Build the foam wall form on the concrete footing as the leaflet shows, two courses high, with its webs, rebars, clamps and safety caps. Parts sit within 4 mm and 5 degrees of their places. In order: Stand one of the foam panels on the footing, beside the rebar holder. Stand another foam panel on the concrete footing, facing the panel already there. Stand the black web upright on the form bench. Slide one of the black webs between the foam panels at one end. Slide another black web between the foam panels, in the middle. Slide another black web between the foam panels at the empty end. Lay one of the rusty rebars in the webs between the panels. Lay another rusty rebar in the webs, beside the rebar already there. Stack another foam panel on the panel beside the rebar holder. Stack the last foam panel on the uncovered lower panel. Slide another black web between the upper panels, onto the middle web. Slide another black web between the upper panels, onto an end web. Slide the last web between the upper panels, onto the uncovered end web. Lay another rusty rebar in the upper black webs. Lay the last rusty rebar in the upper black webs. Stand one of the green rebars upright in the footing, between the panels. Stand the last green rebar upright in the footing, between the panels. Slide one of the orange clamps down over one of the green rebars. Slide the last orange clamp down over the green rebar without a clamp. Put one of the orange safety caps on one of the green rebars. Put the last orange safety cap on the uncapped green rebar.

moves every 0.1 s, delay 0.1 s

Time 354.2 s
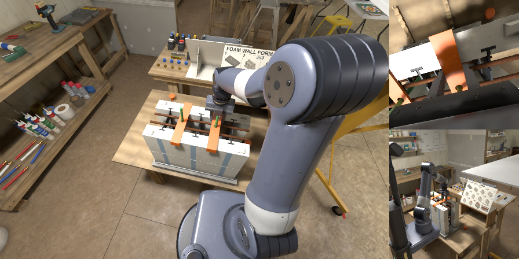C556 R526642360500600500598500478039e539532293 E513556

hold
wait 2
R501499498
hold
R501499499500500500523
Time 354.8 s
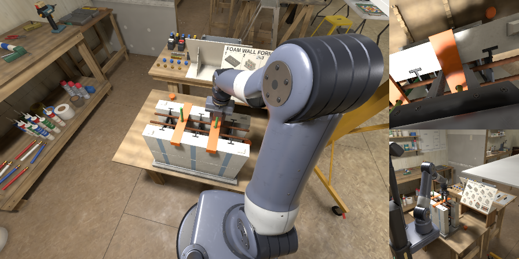C556 R526642359500600500598500478039e539532293 E513556

hold
hold
hold
hold
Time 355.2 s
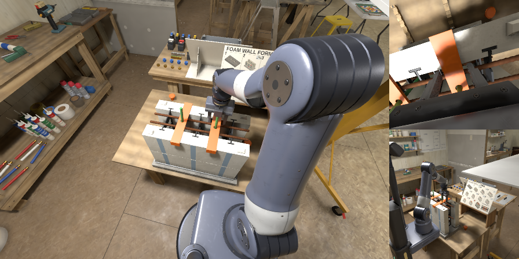C556 R526642360500600500598500478062e539532293 E513556

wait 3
R500494499
R501487499
R501480499
R502477499
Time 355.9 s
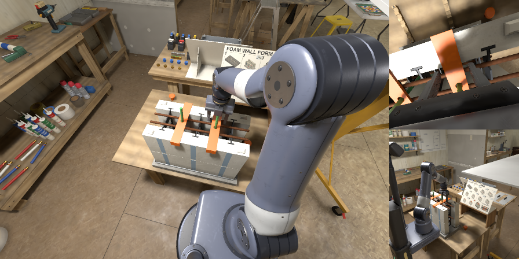C556 R526639359500600500598500478062e540530291 E513556

R508476501
R517477503500500500513
R530480506
R540483509
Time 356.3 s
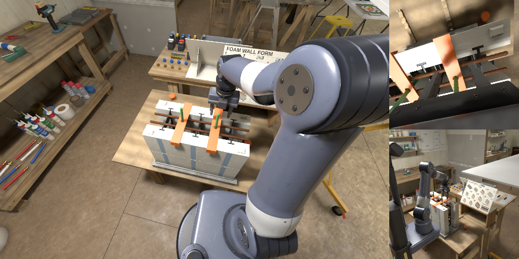C556 R532628361500600500598500478068e543529287 E513556

R547488511
R551492511
R551497512
R550501511
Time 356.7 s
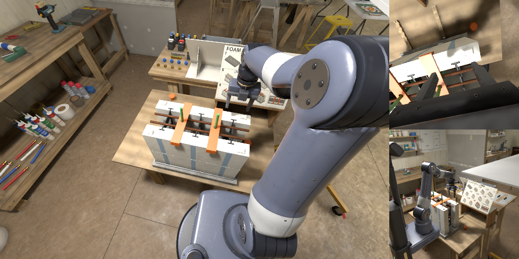C556 R552624366499600500598501478075e549530290 E513556

R548509511
R544518510
R538529509
R532538507
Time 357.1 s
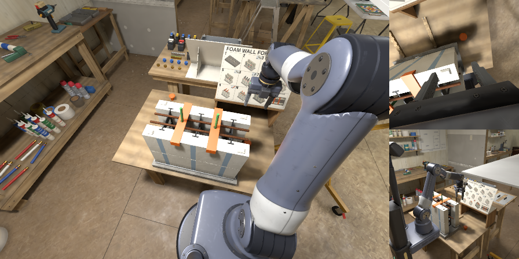C556 R572630371499600500598501478075e557534298 E513556

R526544505
R520547504
R514549503
R510550502
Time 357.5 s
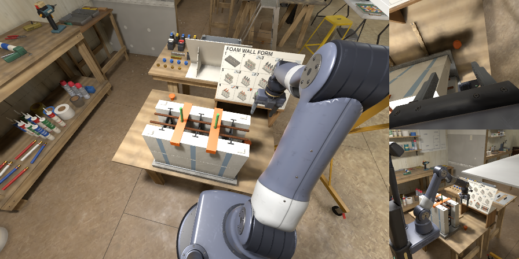C556 R583650374499600500598500478075e563543309 E513556

R507551501
R505551500
R503551500
R502551500
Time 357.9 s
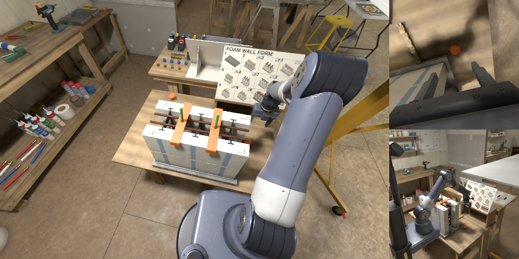C556 R586673374500600500598500478075e568554320 E513556

R501550499
R500548499
R500540499
R500532499
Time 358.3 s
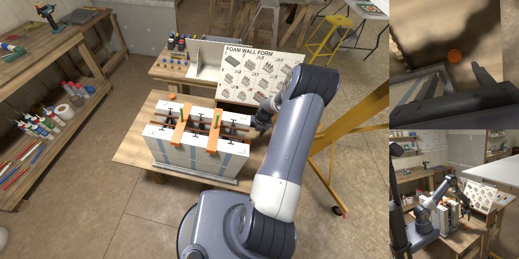C556 R586695374500600500598500478075e571568330 E513556

R500522499
R500516500
R500507499
hold
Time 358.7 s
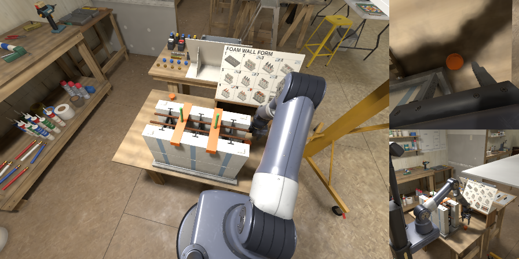C556 R586704374500600500598500478075e572573333 E513556

R500499499
hold
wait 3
R499499499
hold
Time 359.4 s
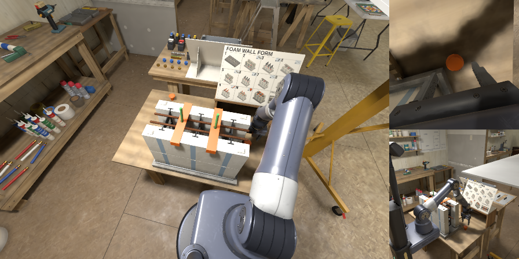C556 R586705374500600500598500478075e572573333 E513556

hold
hold
R500501499
R500503499
R500506498
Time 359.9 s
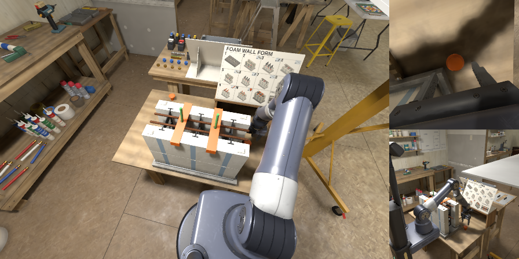C556 R586705374500600500598500478075e572574333 E513556

R501510498
R501514498
R501517498
R500518499
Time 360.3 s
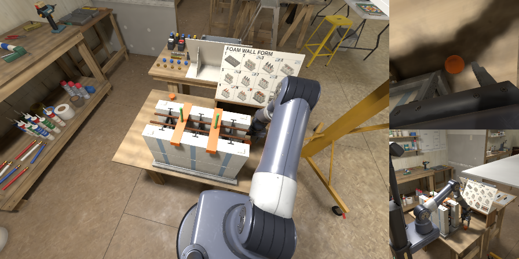C556 R586711374500600500598500478075e573578335 E513556

R500518498
R500514499
R500511499
R500507499
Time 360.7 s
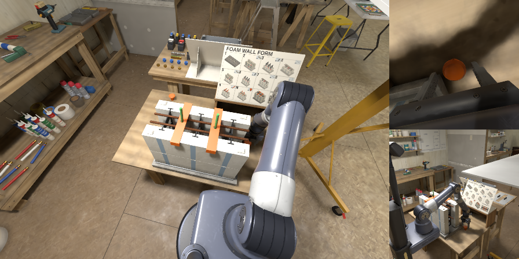C556 R586718374500600500598500478075e574584337 E513556

R500504499500500500460
R500501500500500500460
R500500499500500500460
R500500499500500500460
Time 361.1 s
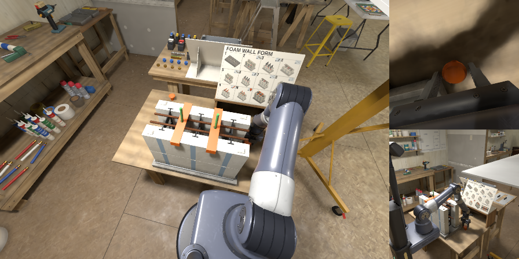C556 R586720374500600500598500478053e574585337 E513556

R500499499500500500460
R500499499500500500490
R500499499500500500490
R500499499500500500490
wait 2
R500494499
R500487499
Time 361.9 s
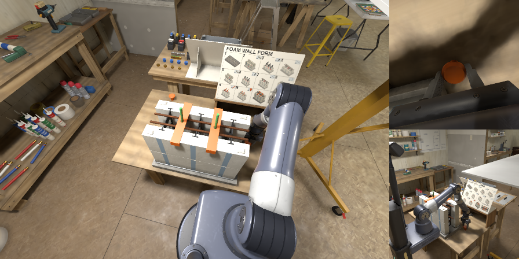C556 R586719374500600499598500478048e574584337 E513556

R500476499
R500466499
R500456500
R500450499
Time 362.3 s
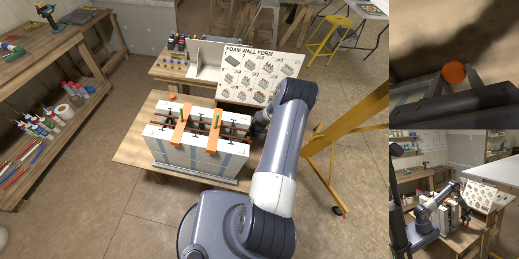C556 R586707374500600500598500478048e572573332 E513556

R500446499
R500445499
R500446499
R499446498
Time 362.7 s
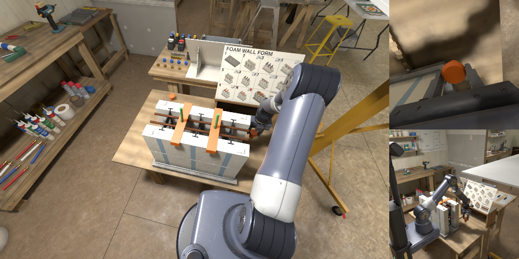C556 R586684374500600500598500478048e569557322 E513556

R497445498
R495445497
R493445497
R491446496500500500500
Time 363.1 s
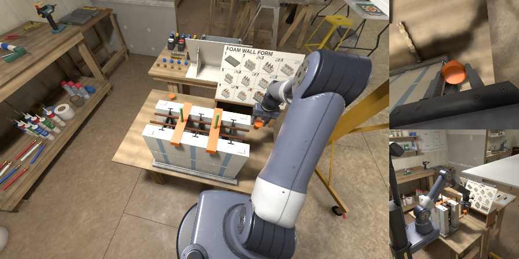C556 R584659373500600500598500478048e564544310 E513556

R488447495
R485448493
R481449491
R477452490
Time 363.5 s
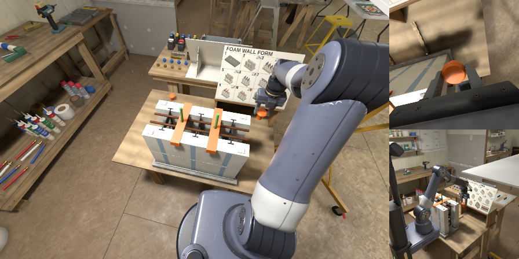C556 R578636371500600500598500478048e558535298 E513556

R472455489
R468458488
R464463486
R460468484
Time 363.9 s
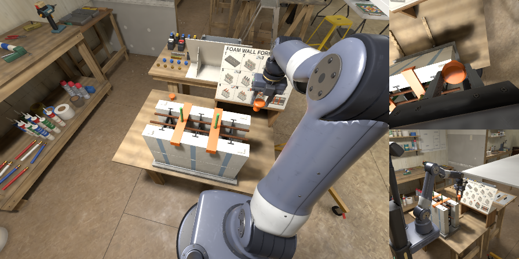C556 R566617366500600500598500478048e551529286 E513556

R456472483
R454476482
R453479482
R454482482
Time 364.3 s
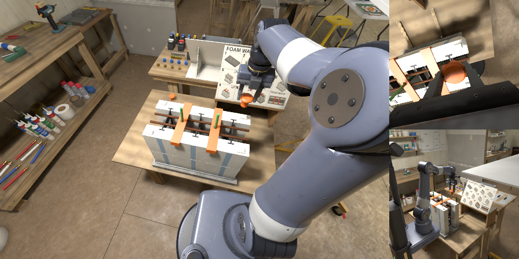C556 R546605359501600500598499478048e546525275 E513556

R457486484
R461490485
R471499489
R482506493
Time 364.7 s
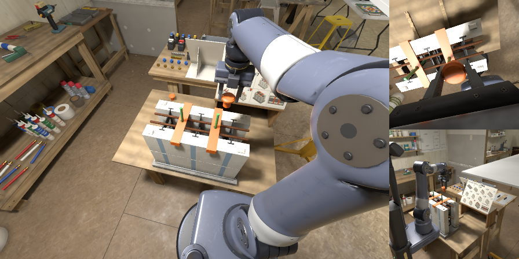C556 R528599352501600500598499478048e544524270 E513556

R491510497
R498510499
R501506499
R501502500
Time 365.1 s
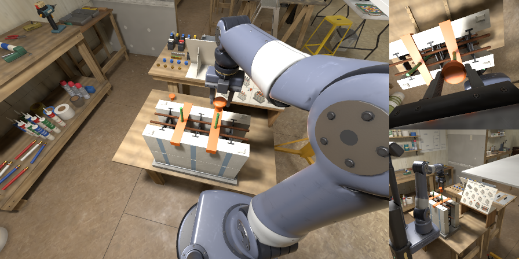C556 R524604350500600500598500478048e543524270 E513556

hold
hold
R501499499
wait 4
R502504499
